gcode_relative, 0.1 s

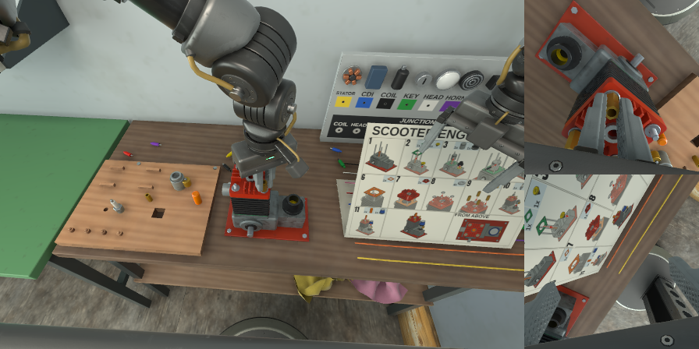R 428 -341 266, 0 0 -100, -76 -65 0, 110. L 427 14 185, 0 0 -100, -45 89 0, 12. Base. Camera 125 4 607, 61 3 -79, 5 -100 0

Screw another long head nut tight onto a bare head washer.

T2 G91 G1 X0.0 Y0.0 Z0.0 A0.0 B0.0 C-5.8 S22.0
